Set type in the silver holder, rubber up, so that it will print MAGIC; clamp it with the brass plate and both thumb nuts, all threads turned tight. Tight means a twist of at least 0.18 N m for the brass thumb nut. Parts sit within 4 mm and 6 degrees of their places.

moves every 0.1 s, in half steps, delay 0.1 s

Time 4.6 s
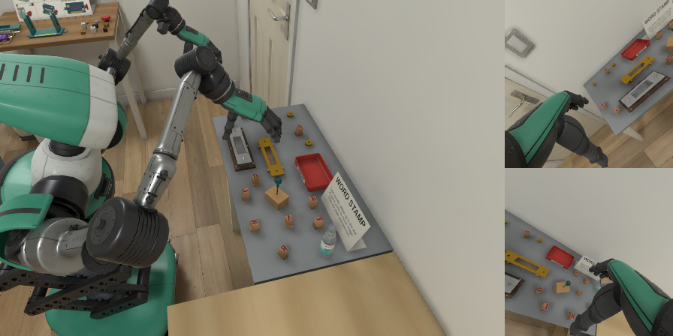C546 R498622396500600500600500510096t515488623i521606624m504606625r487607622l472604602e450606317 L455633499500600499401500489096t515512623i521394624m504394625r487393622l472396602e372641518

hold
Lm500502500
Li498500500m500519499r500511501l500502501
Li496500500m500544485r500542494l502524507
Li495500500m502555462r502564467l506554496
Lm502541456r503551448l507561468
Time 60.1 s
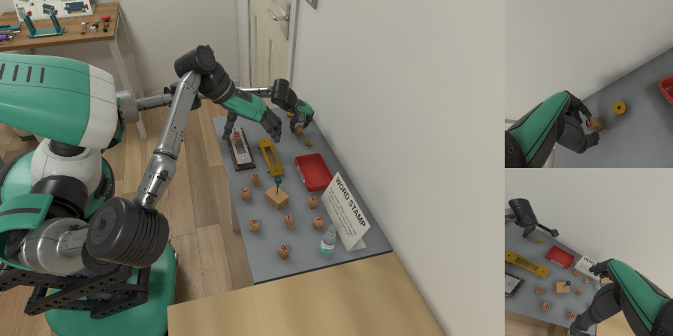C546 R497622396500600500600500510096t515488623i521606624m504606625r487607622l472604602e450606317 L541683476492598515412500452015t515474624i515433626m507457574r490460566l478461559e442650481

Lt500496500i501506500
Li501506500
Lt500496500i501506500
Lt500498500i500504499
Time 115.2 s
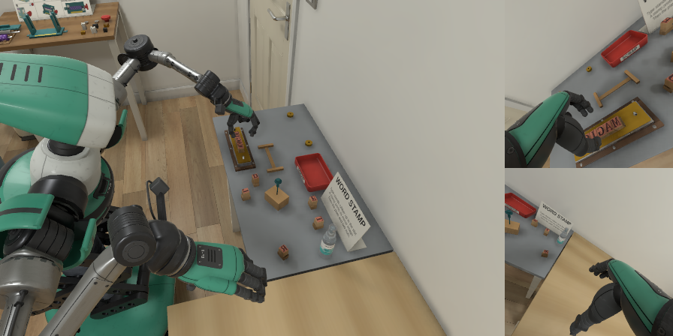C546 R487634310500600500600500510096t515488623i521606624m504606625r487607622l472604602e408634264 L493674463496600499404496473046t515483624i524423625m507423625r490460566l479461559e404626511

L573496571501484498500t500496500m500504500
L576498575501484498500t500501500i500501500m499500500e530494485
L576498575501484498500t500496500i499502500m500502500r500500499l500500499e534492482
L576500575501482496500t500499500i500501500m500501500r500501500l500499500e537492479
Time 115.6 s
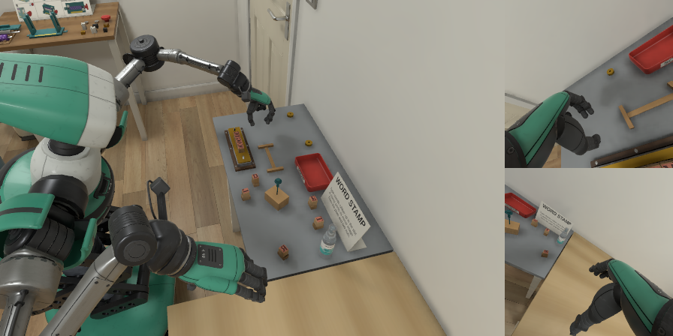C546 R487634310500600500600500510096t515488623i521606624m504606625r487607622l472604602e408634264 L509673479497600499408496462041t515481624i524426625m506425625r490459566l479461559e410625508

L577502573501482496500t500496500i500502500m500502500
L577500573501484496500t500499500i501500500l500500501
L575502572501484496500i500499500
L571506571501484496500t500501500i500499500r500499500
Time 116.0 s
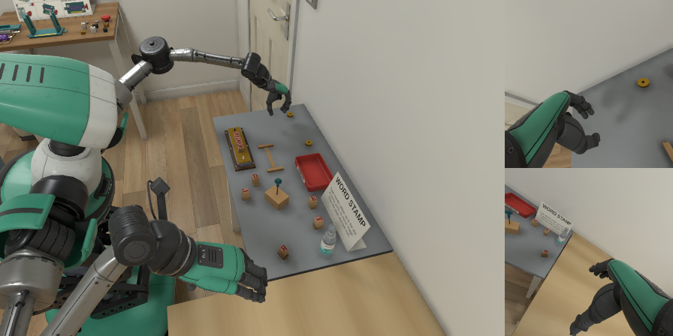C546 R487634310500600500600500510096t515488623i521606624m504606625r487607622l472604602e408635264 L526674495498600499413498451037t515479624i524427625m506427625r490460566l479461560e421626502

L561516561503486497500
L550530547503488497500
L532532530501490498500
L514526513501494498500
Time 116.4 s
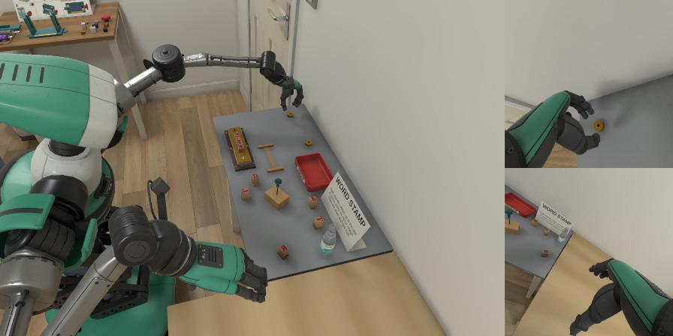C546 R487634310500600499600500510096t515488623i521606624m504606625r487607622l472604602e408635264 L536679505499600499418498443038t515479624i524427625m506427625r490460566l479461560e431629494

L503518503e503500497
L499514502
L500508500
L500506500
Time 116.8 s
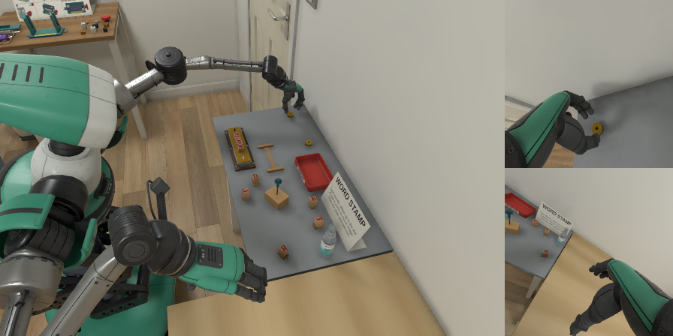C546 R487634310500600500600500510096t515488623i521606624m504606625r487607622l472604602e408635264 L537682505499600500418499442038t515479624i524427625m506427625r490460566l479461560e431630494

hold
L500500500
hold
L500500500
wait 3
L492506497501498498500
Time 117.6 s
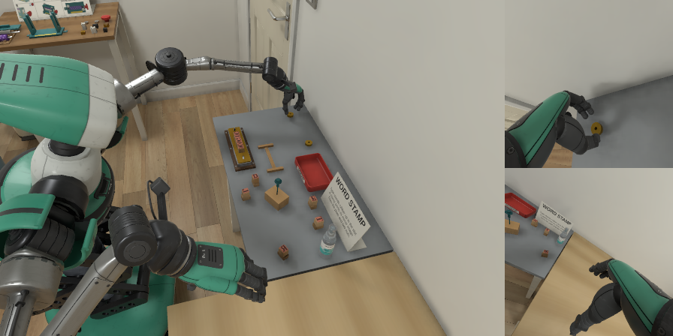C546 R487634310500600500600500510096t515488623i521606624m504606625r487607622l472604602e408635264 L537683505500600500418499442038t515479624i524427625m506427625r490460566l479461560e431630494

L489514494
L491516497
L496512499
L500510500
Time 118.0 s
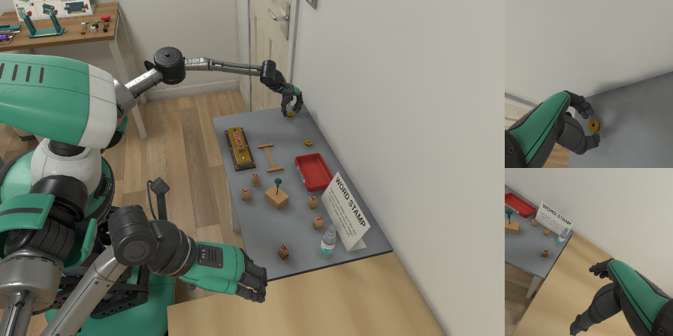C546 R487634310500600500600500510096t515488623i521606624m504606625r487607622l472604602e408635264 L536686505500600500419500442038t515479624i524427625m506427625r490460566l479461560e429631496

L500508500
hold
L500500500500498500500
Lt500497500i500503500m500503500
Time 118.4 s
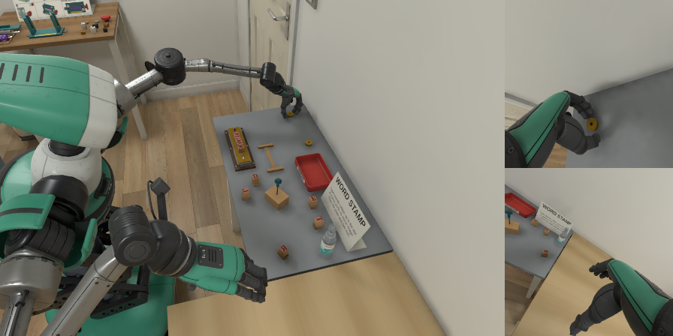C546 R487634310500600500600500510096t515488623i521606624m504606625r487607622l472604602e408635264 L536687505500600500419500441038t515479624i524427625m506427625r490460566l479461560e430631496

Lt500495500i500505500m500505500
Li500505500
Lt500496500i500505500m500505500
Lt500496500i500505500m500505500
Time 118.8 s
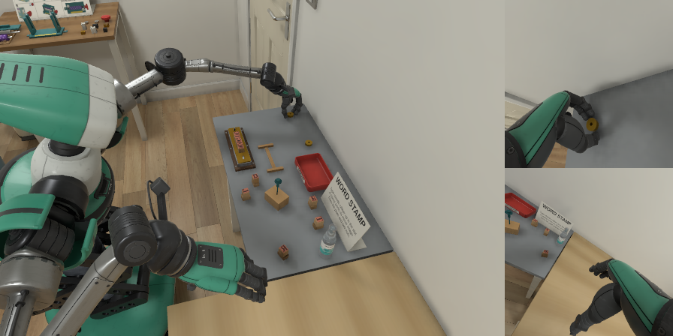C546 R487634310500600500600500510096t515488623i521606624m504606625r487607622l472604602e408635264 L536687505500600500419500441028t515475624i524432625m506432625r490460566l479461560e430631495

Lt500496500i500505500m500505500
Lt500496500i500505500m500505500
Lt499500500i500505500m500502500
Lt500497499i499502499m500501499
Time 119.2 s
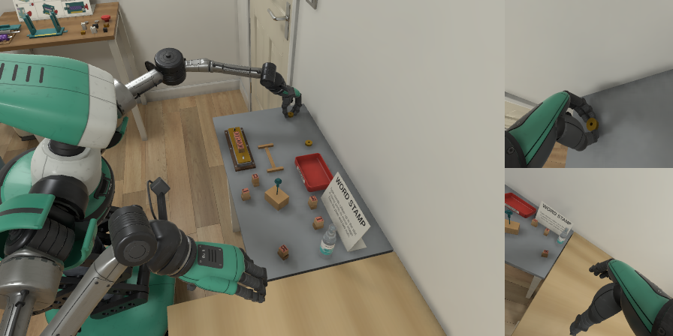C546 R487634310500600500600500510096t515488623i521606624m504606625r487607622l472604602e408635264 L536687505500600500419500441021t515472625i524437626m506437626r490460566l479461560e430631495

Lt500491497i499503498m500503498r500500498l500500498
Lt501485496i499504498m500505498r500500497l501500497
Lt501485496i499506498m500506498
L498494499t501487497r500500497l501499497
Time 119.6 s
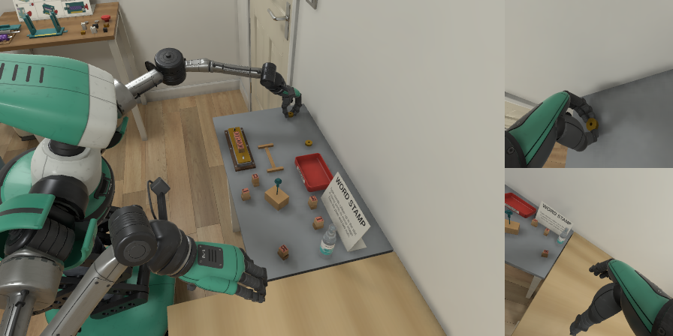C546 R487634310500600500600500510096t515488623i521606624m504606625r487607622l472604602e408635264 L536687505500600500419500441019t515470624i524437625m506437625r490460564l479461558e430631495

L498476499i499507498m500507497r500500497
L494452498500496500500l500500498
L478436490500490500500r500500497l500500498
L458432479500486500500
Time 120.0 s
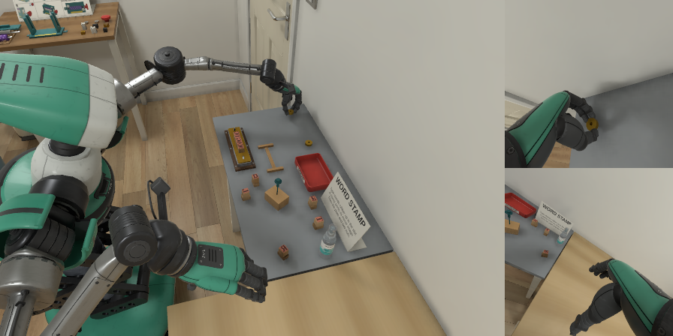C546 R487634310500600500600500510096t515488623i521606624m504606625r487607622l472604602e408635264 L535681504500600500421500439019t515470624i524437625m506437625r491460561l479460555e428628496

L433446467502482501500r500500497l500499498e454462529
L414468456502480501500e444470534
L405484451500478500500t501487496r499499498l500499498e443486536
L401500449499478502500e449496531
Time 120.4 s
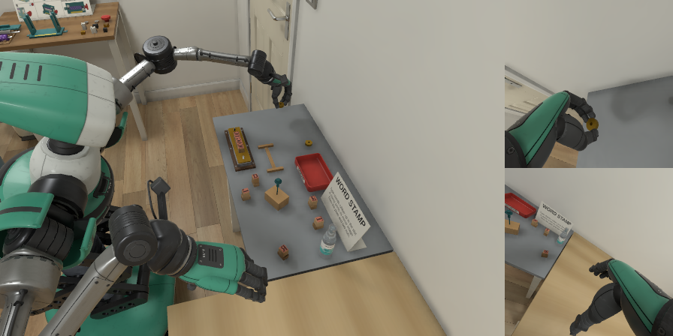C546 R487634310500600500600500510096t515488623i521606624m504606625r487607622l472604602e408634264 L520671497501600501430502429019t515470624i524437625m506437625r491460558l479460553e417622504

L403504450499480504500e453496526
L403498450499480504500r500499499l500499499
L403498450499480502500
L408502454499480502500
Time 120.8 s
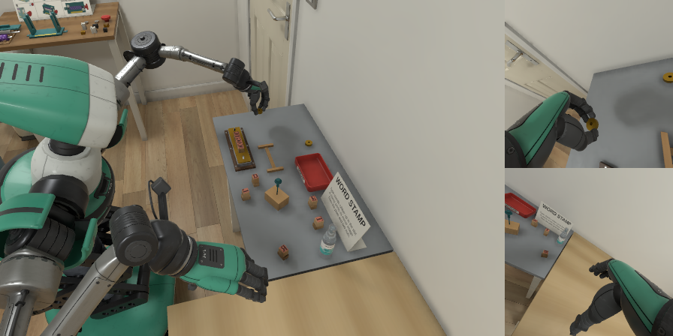C546 R487634310500600500600500510096t515488623i521606624m504606625r487607622l472604602e408634264 L499671486501600501441501419018t515470624i524437625m506437625r490459557l478458551e408622509

L423506461499484504500r500499499
L437510468499486504500
L459512478499490502500
L477514488
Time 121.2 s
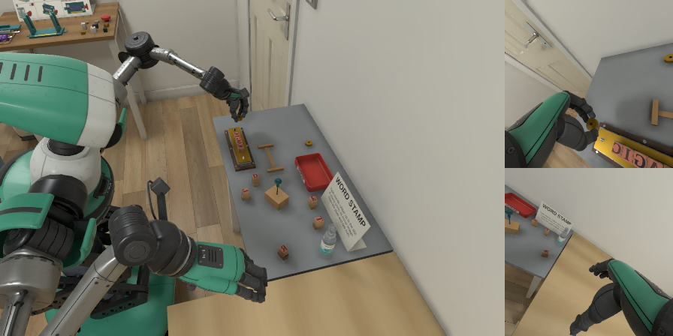C546 R487634310500600500600500510096t515488623i521606624m504606625r487607622l472604602e408634264 L484672478501600501451501413018t515470624i524437625m506437625r490458556l478458551e404624511

L491512495499498502500e501496498
L498510499
L501506498499500502500
hold
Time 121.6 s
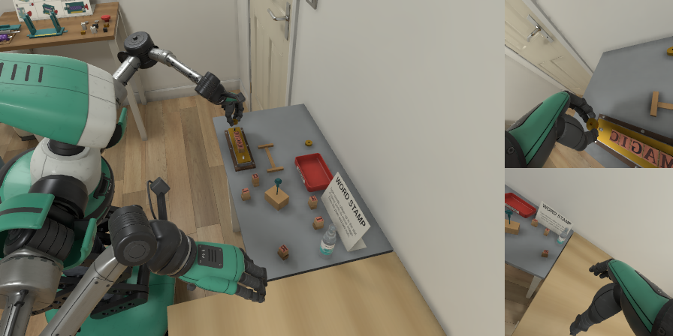C546 R487634310500600500600500510096t515488623i521606624m504606625r487607622l472604602e408634264 L482675477501600500453501412018t515470624i524437625m506437625r490458556l478458551e404624511

hold
L499500502
hold
hold
L498500499
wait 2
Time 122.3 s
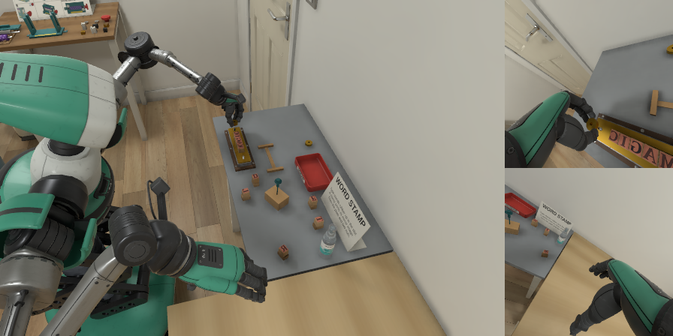C546 R487634310500600500600500510096t515488623i521606624m504606625r487607622l472604602e408634264 L482675477500600500452500412018t515470624i524437625m506437625r490458556l478458551e404624511

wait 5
L499500496
L500504494
L501506492
L500508494
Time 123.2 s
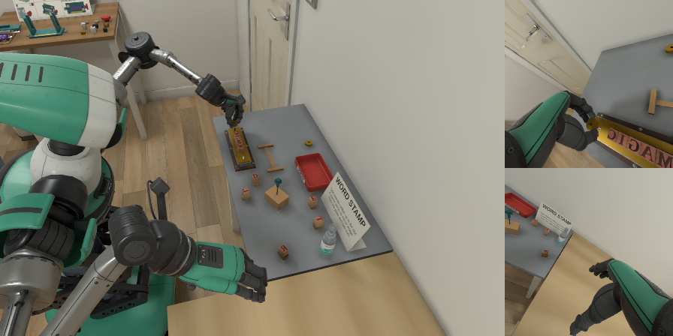C546 R487634310500600500600500510096t515488623i521606624m504606625r487607622l472604602e408634264 L482676476500600500452500412018t515470624i524437625m506437625r490458556l478458551e405624510

L499508496
L499506497
L498506499
L500506500
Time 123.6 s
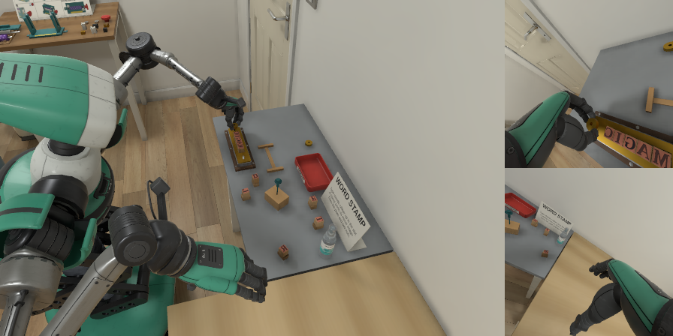C546 R487634310500600500600500510096t515488623i521606624m504606625r487607622l472604602e408634264 L482678475500600500452500412018t515470624i524437625m506437625r490458556l478458551e405624510

L500506500
L500506500
L498508499
L500508500
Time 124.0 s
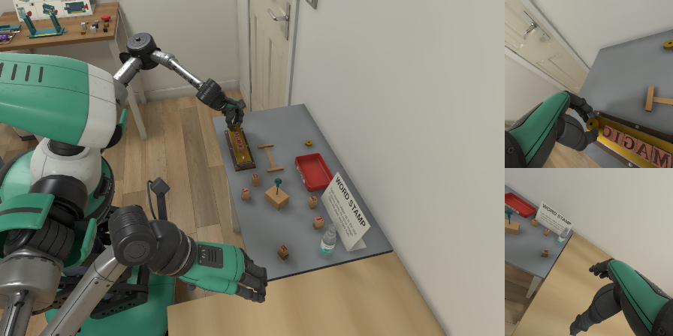C546 R487634310500600500600500510096t515488623i521606624m504606625r487607622l472604602e408634264 L482679475500600500452500412018t515470624i524437625m506437625r490458556l478458551e406625510

L500504500
L500500500
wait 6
L500500500500512500500
L500500500500528500500
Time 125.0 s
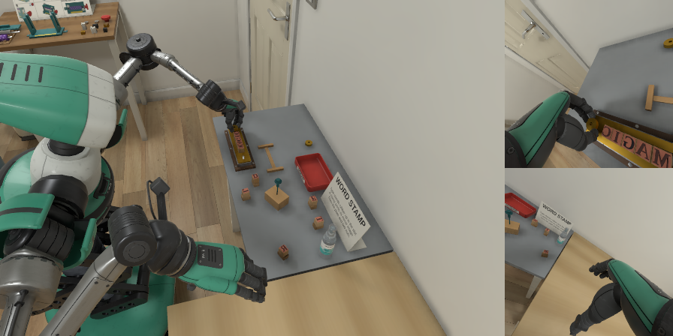C546 R487634310500600500600500510096t515488623i521606624m504606625r487607622l472604602e408634264 L482680475500600500452500413018t515470624i524437625m506437625r490458556l478458551e405625511

L500500500500558500500
L500500500500588500500
L500500500500602500500
L500500500500604500500
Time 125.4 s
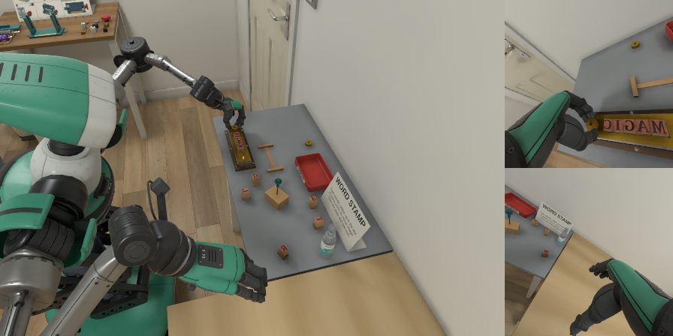C546 R487634310500600500600500510096t515488623i521606624m504606625r487607622l472604602e408634264 L482680476499600500416500446018t516470624i524437625m506437625r490458556l478458551e391633516

L500500500500604500500
L498500499499602497500
L500500500499592497500
L500500500499576497500
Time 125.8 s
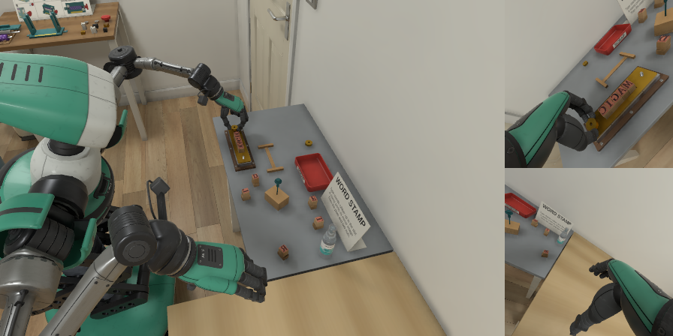C546 R487634310500600500600500510096t515488623i521606624m504606625r487607622l472604602e408634264 L482680476500600500402500518018t516470624i524437625m506437625r490458556l478458551e382639518

L500498500501546498500
hold
hold
hold
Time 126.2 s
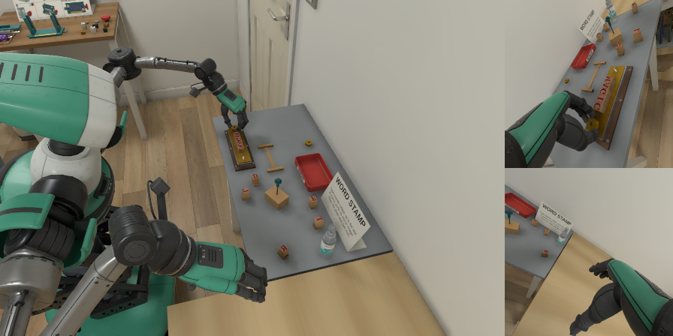C546 R487634310500600500600500510096t515488623i521606624m504606625r487607622l472604602e408634264 L482680476500600501410500545018t516471624i524437625m506438625r490458556l478458551e383639518

Lt500493498i499503499m500503499
L498496499499492502500t500501500i500501500m500501500
L498498499499460502500i500499500m500499500
L498498499500426500500t500501500i500498500m500498500
L498498499500408500500t500501500
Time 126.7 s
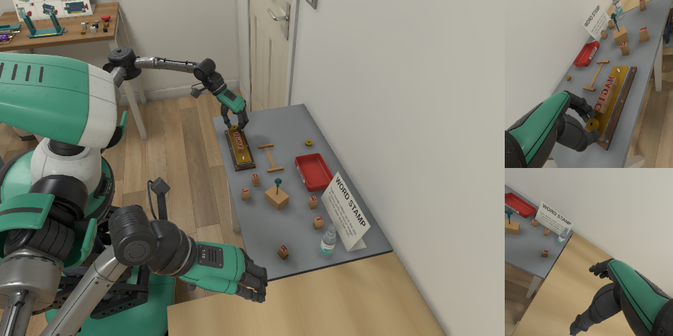C546 R487634310500600500600500510096t515488623i521606624m504606625r487607622l472604602e408634264 L482680476499600500403499526022t516473624i524436625m506436625r490458556l478458551e382639518

L500498500500400500500i500499500
L500500500502394501500m500500499
L500500500502390501500e584458482
L500500500502392501500
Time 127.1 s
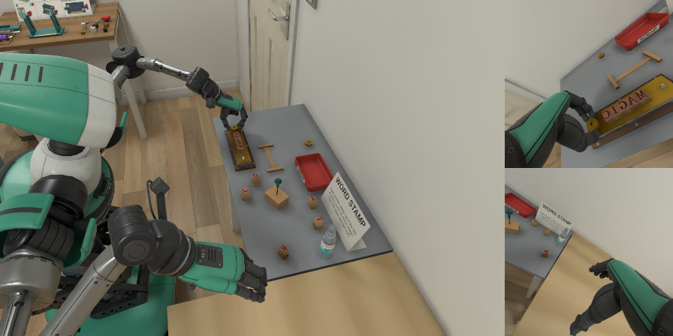C546 R487634310500600499600500510096t515488623i521606624m504606625r487607622l472604602e408634264 L482680475499600499412499453024t516473624i524434625m506435625r490458556l478458551e393634516

Re498500499 L500498500502402501500t499499500i499501500m500500501r500502507l501502506e589454467
L500500500502436501500t499498500m500499501r500502510l501503509
L500498500504478501500t500489498i499505499m500504499r500501507l501502506
L497500501501526503500t502478493i499510497m499509496r500499500l500500501
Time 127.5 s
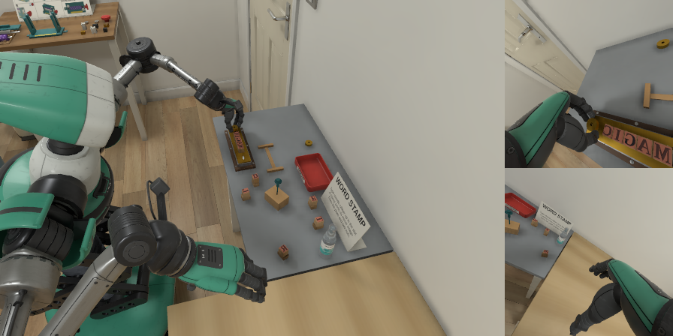C546 R487634310500600500600500510096t515488623i521606624m504606625r487607622l472604602e408634264 L482679475501600500451500413023t515473624i523435625m506434625r490460564l479461558e405628511

L499500502499568502500t503473490i499512496m499512495r500500497l500500497
L499500502500594500500t502476491m500510496r500500497
L497500501500608500500i498512496r500500497l501499498
L498500499500610500500t501479492l501499498
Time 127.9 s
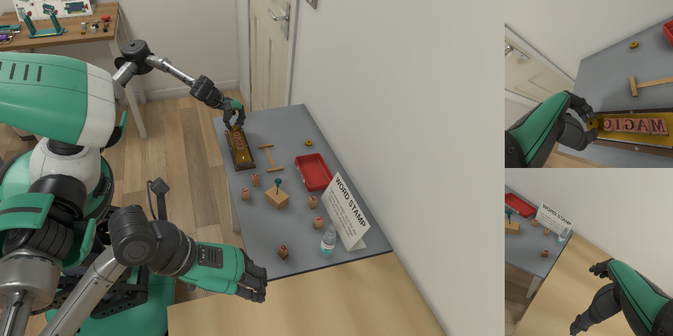C546 R487634310500600500600500510096t515488623i521606624m504606625r487607622l472604602e408634264 L482680475499600500415500448018t516469624i524437625m506437624r490459561l479461556e391635516

L498500499500608500500t501481494i498511497m500509497r500500497l501499498
L498500499499604497500t501482494i498510497m500508497r500499497l500500498
L500498500499598497500t501484495i498509497r500500498
L500498500499572497500t501492498i499504499m500504499r499500500
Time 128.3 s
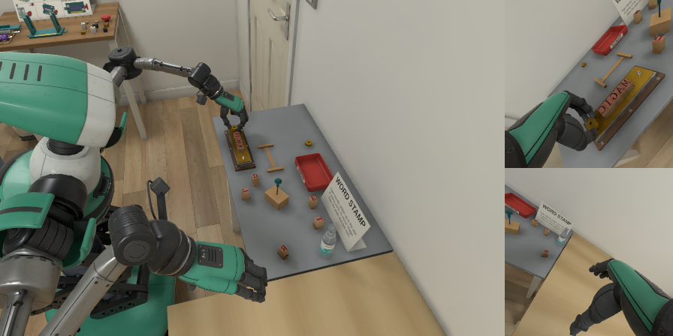C546 R487634310500600500600500510096t515488623i521606624m504606625r487607622l472604602e408634264 L482680476499600501403499522018t515469624i524437625m507436625r490459558l479460553e382639518

Lt500499500i501500500m499500500r500500502l500500501
L500498500498484499500t500500499i500499500m500499500
L500500500499440502500t500501500i500498500m500498500
L498500499500412500500i500498500
